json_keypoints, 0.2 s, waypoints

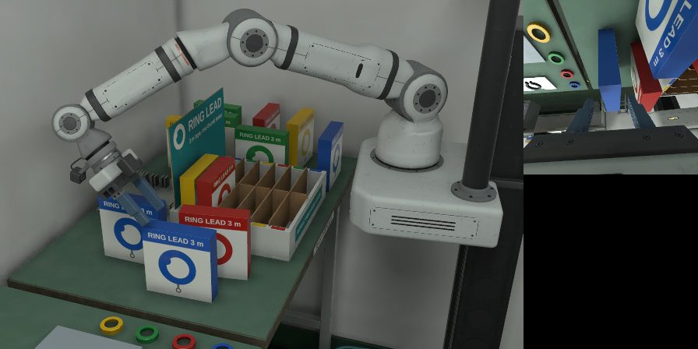R 545 358 173, -65 5 -76, -8 -100 0, 54. Base. Camera 98 1380 772, 19 -88 -43, -98 -22 1
{"arm": {"points": [623.3, 352.4, 263.5, 547.8, 395.3, 172.7, 541.9, 321.3, 173.0]}, "base": [0.0, 0.0, 0.000]}

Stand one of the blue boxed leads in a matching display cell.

{"arm": {"points": [623.5, 352.5, 253.2, 548.0, 395.4, 162.4, 542.2, 321.4, 162.6]}, "base": [0.2, 0.0, 0.000]}
